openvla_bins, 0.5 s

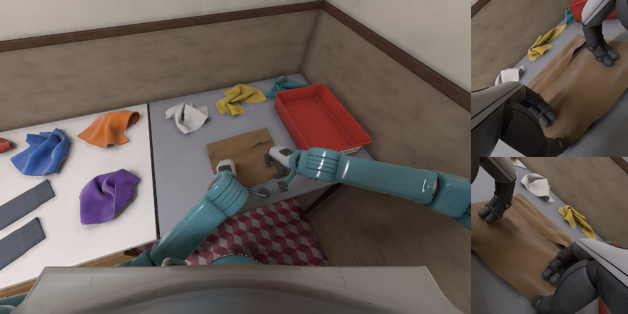R 126 43 613, -6 53 84, -38 -80 48, 30, tips 15 24 124, 21 69 125, 4 69 125. L -17 81 589, 4 50 86, 21 84 -50, 29, tips 15 -25 124, 21 -70 125, 4 -69 125. Base. Head 0 57. Camera 555, 0 -54 -84

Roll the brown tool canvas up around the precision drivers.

128 127 128 128 128 128 43 129 135 127 128 123 127 128 126 128 127 127 128 128 128 128 70 128 129 128 128 130 128 128 129 128 128 128 128 128 128
